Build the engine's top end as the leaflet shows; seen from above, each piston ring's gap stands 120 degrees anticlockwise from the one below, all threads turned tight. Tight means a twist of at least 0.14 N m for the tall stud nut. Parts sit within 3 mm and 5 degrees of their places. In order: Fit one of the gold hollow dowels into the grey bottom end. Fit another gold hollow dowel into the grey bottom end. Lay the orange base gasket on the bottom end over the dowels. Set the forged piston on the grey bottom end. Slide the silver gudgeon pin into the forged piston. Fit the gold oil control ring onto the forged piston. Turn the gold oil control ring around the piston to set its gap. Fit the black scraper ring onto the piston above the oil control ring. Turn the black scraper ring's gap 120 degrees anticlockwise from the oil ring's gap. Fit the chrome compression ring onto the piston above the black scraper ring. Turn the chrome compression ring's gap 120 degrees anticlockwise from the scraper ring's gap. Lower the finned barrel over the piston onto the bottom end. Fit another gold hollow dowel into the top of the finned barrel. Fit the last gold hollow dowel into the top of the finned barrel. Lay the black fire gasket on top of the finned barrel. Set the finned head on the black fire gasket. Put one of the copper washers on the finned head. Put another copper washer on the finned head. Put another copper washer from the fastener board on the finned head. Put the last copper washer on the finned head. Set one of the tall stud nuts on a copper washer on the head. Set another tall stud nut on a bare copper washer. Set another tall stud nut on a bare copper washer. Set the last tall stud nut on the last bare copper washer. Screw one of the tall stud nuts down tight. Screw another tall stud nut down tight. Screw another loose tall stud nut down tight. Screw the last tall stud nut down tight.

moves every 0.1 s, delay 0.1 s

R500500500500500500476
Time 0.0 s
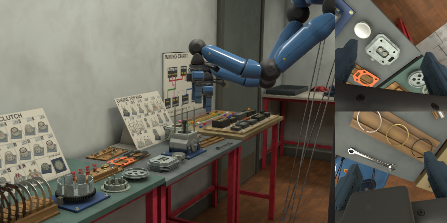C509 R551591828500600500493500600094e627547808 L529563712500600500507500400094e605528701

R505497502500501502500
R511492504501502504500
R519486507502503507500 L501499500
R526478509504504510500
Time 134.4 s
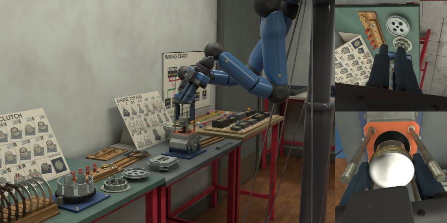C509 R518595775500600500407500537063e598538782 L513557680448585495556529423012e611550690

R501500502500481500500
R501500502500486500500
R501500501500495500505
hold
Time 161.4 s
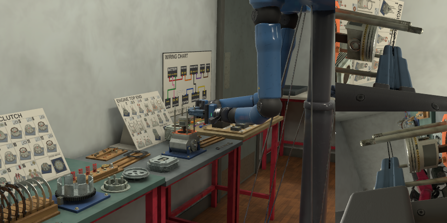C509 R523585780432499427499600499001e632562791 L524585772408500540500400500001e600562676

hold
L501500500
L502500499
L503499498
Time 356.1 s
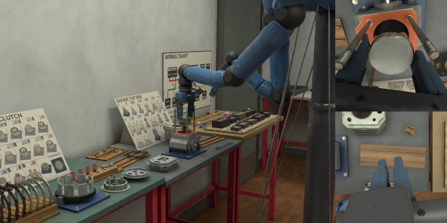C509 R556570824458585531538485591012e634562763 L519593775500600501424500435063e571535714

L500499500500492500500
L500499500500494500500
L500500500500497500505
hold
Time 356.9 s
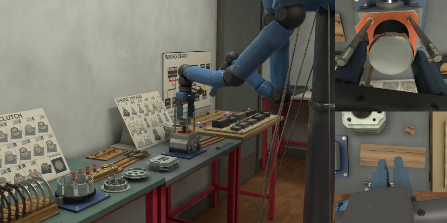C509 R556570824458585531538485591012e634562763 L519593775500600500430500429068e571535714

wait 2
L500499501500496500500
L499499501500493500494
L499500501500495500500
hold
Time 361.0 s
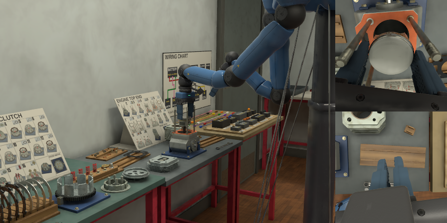C509 R556570824458585531538485591012e634562763 L519593775500600500429500430063e571535714

hold
hold
hold
hold
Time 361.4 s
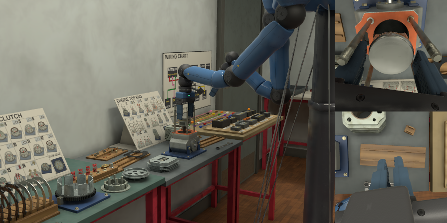C509 R556570824458585531538485591012e634562763 L519593775500600500430500429068e571535714

hold
R496504502497501497506 L500492499500495500503
R490509505493503494500 L501483499500489500500
R481516511491504493500 L500472499500487500500
R472521516491504492500 L499463499500487500497
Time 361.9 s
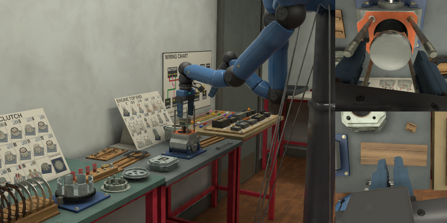C509 R554572825463589528540488591012e629563767 L519589775499600500436500423071e571535714

R467525518491503492500 L495467494500488500500
R466527519492503492500 L491477487501490501500
R466528519493504492500 L486484473503490502500
R467528518493504493500 L482487460504488504500
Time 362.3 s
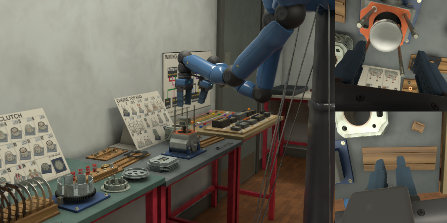C509 R540583833476596517544495590018e613562780 L517576772498600501451500413071e570535713

R468529517493503493500 L482490451505487506500
R469531517494503492500 L485492448506488507500
R473531515494504492500 L489494447506488508500
R479530512494504493500 L493496446505488509500
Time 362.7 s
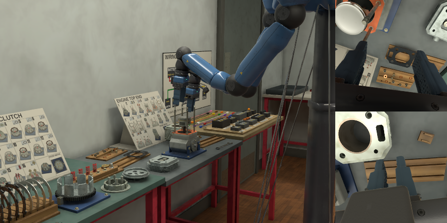C509 R526597841489599508548499588018e596556791 L509571751489599509468505405068e572545699

R488524507495503494500 L497497445504488508500
R495516503497502496500 L500498445503489507500
R498507501499501498500 L502499445502489507500
L504500444501489506500
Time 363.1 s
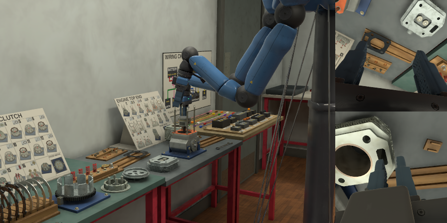C509 R519608844499600500552500585018e586549798 L508569727475596512485509402068e581554684

L506501444500490504500
R501500499 L508501444499490503500
L510502445498490502500
L512503446498490501500
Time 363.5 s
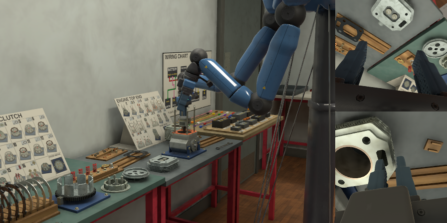C509 R519608844500600500552500585018e585549798 L511569702466594509500509400068e591560672

L514503446498490501500
L515503445497490501500
L515503445498490502500
L516502446498490503500
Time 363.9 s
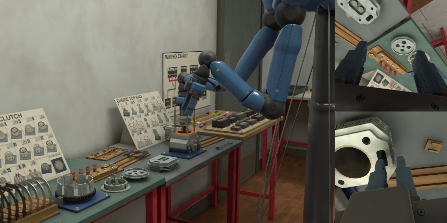C509 R519608844500600500552500585018e585549798 L517570678464593501515507401068e602562666

L518502447498490504500
L518502447498490505500
L519501447497489505500
L521500447497489505500
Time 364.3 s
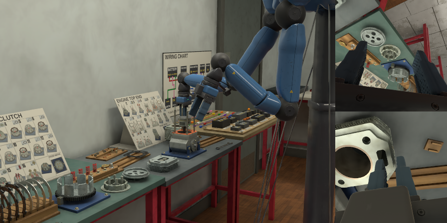C509 R519608844500600500552500585018e585549798 L525571654458591493530507405068e615563664

L521499450497489505500
L520498456496489504500
L515498467497492503500
L510499479498494502500
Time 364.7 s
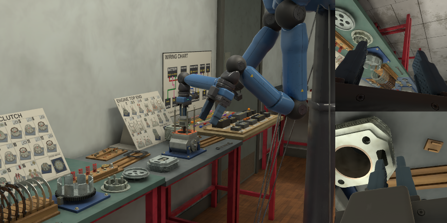C509 R519608844500600500552500585018e585549798 L535570633454587482545506411068e624562668

L505499489
L501500496499499500500
hold
hold
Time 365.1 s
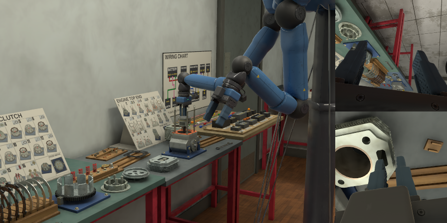C509 R519608844500600500552500585018e585549798 L538570627453586478550505413068e626562670

hold
hold
R500500501
hold
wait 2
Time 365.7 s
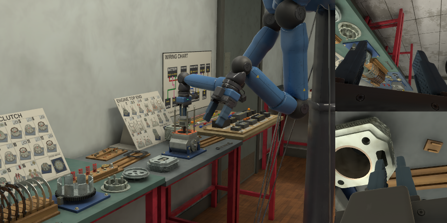C509 R519608844500600500552500585018e585549798 L537570627453586478550505413068e626562669

R500507500
R499513500500499500500
R499515500
R499514500
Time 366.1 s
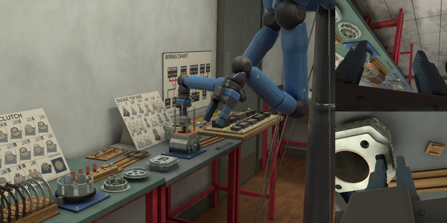C509 R519611844500600500552500585018e585549799 L537570627453586478550505413068e626562669

R500514500
R500513500
R501512500
R501510500
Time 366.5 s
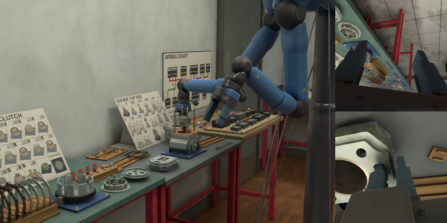C509 R519618844500600500552500586018e584548799 L537570627453586478550505413068e626562669

R500506500
hold
hold
R500500500500500500492
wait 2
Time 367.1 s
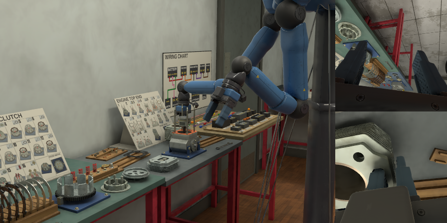C509 R519620844500600500552500586018e584548799 L537570627453586478550505413068e626562669

hold
R501500500500500500495
R501500501
L501499501
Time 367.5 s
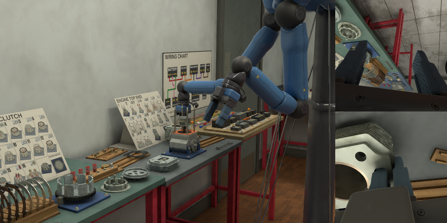C509 R519620844500600500552500586012e584548799 L537570626453586478550505413068e626562669

hold
hold
hold
R500498500495500503500
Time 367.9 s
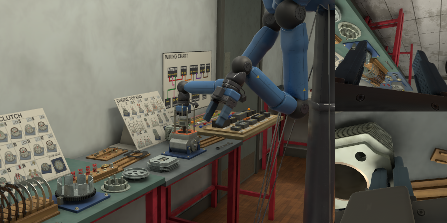C509 R519620844500600500552500586012e584548799 L537570627453586478550505413068e626562669

R500496500490500506500
R499491499489500507500
R499485499490500506500
R498475498493499504494
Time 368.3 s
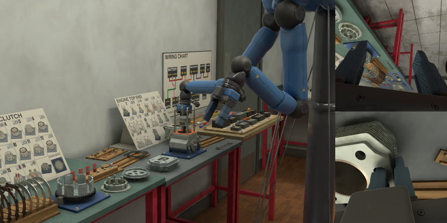C509 R519620844494599489551513585015e585548801 L537570627453586478550505413068e626562670

R497468495
R491461485498498502500
R485461475498496502500
R480465468498496502500
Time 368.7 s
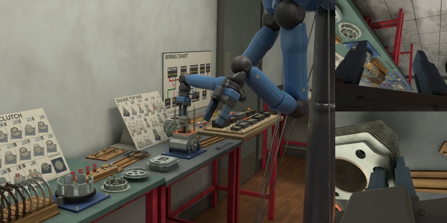C509 R516606840492599486548516586016e585548801 L537570627453586478550505413068e626562669

R478470464498496501500
R476472462499496501500
R476474461498496501500
R477476461498496501500
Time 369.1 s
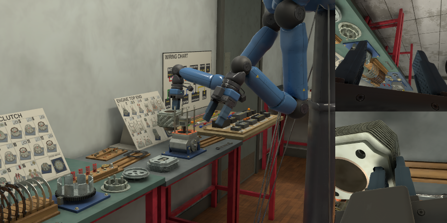C509 R506595824494599486543516589016e581548795 L537570627453586478550505413068e626562669

R478477464498495502500
R483482472498495502500
R489487481497496501500
R496492491
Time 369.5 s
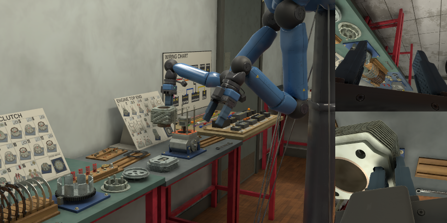C509 R497588810494599486536516592016e575545790 L537570627453586478550505413068e626562669

hold
hold
hold
R501495499497500502500
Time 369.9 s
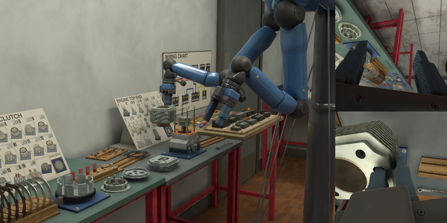C509 R497588809495599485536516592016e573545790 L537570627453586478550505413068e626562669

hold
B500500497
R501496499497500501500 B498500489
B496500477
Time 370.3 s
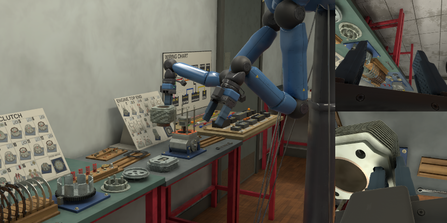C509 R497587810494599484536517592016e574545790 L537570628453586478549505413068e626562670

B495500464
B493501453
R502495500 B491501445
B490501437
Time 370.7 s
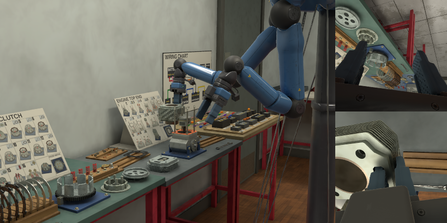C509 R512588826492598484547518587016e584545796 L529570640451586484538505408068e623562671

B490501431
B489502427
B489502426
B489502426
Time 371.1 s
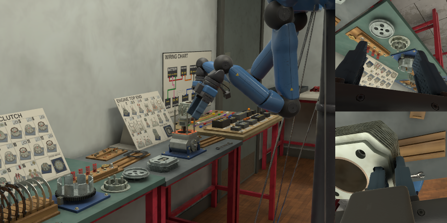C509 R544588849489598486565518574016e607545805 L520570664449586495517505402068e619562674

B490502428
B490502432
B491501438
B492501446
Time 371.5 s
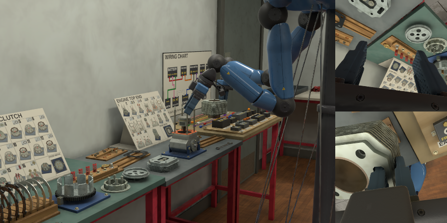C509 R576588864486598489578518560016e632545808 L517570687449586505498505400068e615562678

B493501456
R499495498498500502500 B495501467
R499495498 B497500478
B499500490
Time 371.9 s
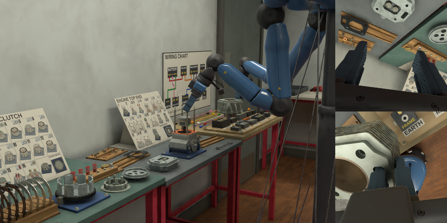C509 R602587871485598490586518548016e649545807 L517570705450586513483505402068e613562681

hold
hold
hold
hold
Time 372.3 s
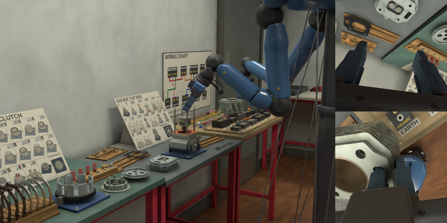C509 R603588871485598490586518547016e650544807 L517570706450586513482505402068e612562681

hold
R491492499499499502500
R478489499499497502500
R465485497499495503500
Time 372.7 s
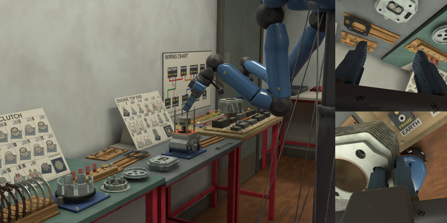C509 R602587871485598490586518548016e649544808 L517570706450586513482505402068e612562681

R457482493499494503500
R454479488499494502500
R456477483499495502500
R459476479499495503500
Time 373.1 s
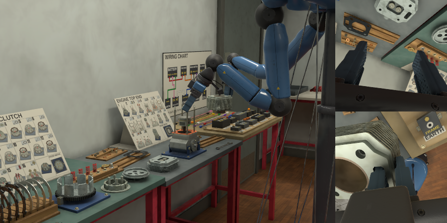C509 R582581868487598489581517555016e639537811 L517570706450586513482505402068e612562681

R461475476499494503500
R463475473499494503500
R465476470499495502500
R466476468499495502500
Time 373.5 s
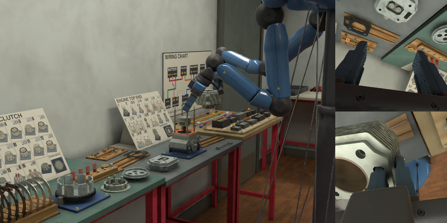C509 R565572857487598489576518562016e629532809 L517570706450586513482505402068e612562681

R467476466499495502500
R469476465498495502500
R470476463498495503500
R472476462499496503500
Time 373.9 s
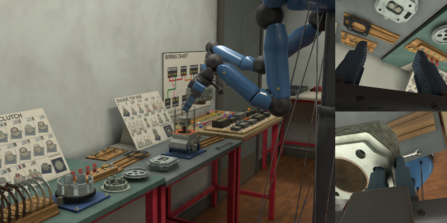C509 R552564844488599488572517567016e620528803 L517570706450586513482505402068e612562681

R474478461499496502500
R474479460499495503500
R475480459499495505500
R476481457499495505500
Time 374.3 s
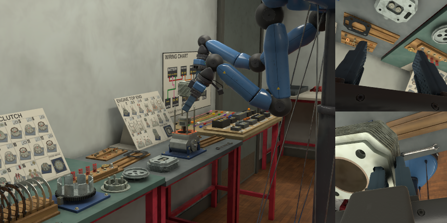C509 R538555824487598488566518573016e612525796 L517570706450586513482505402068e612562681

R478482456499495505500
R480485454499495504500
R483489453498494503500
R488497455498493501500
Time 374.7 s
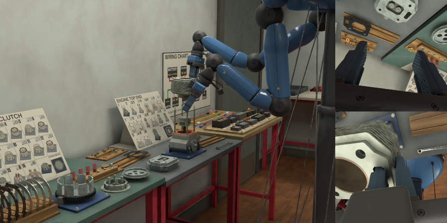C509 R528550804484598488559519578016e607524787 L517570706450586513482505402068e612562681

R494504459498492499500
R500509471497493498500
R504509485497495499500
R504504495
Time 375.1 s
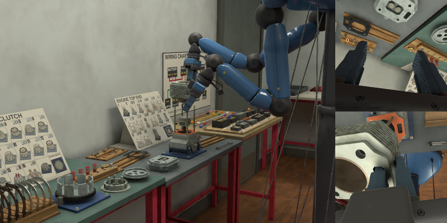C509 R526554789490598486551518584016e605524779 L517570706450586513482505402068e612562681

hold
R501496500
hold
R501496499497500501500
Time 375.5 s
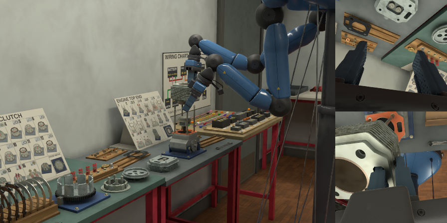C509 R527556789490598486550518585016e605525778 L517570706450586513482505402068e612562681

R501495499
R501498500
R501504500497500501500
R501509500
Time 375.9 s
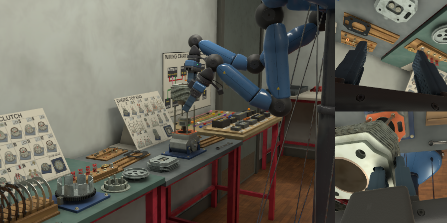C509 R526557789490598485550518584016e605525778 L517570706450586513482505402068e612562681

R500510500
R500506500
R501500499
hold
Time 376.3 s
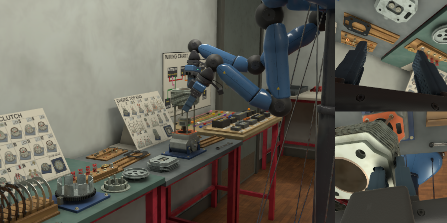C509 R526562789491598484551518584016e606526778 L517570706450586513482505402068e612562681

hold
R501495499498500501500
hold
hold
hold
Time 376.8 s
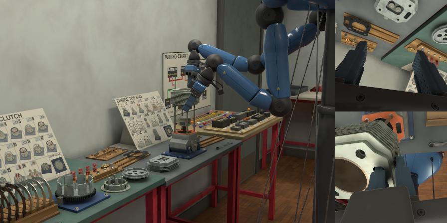C509 R527562789491598484551518584016e606526778 L517570706450586513482505402068e612562681

hold
R500494498
hold
R501495498
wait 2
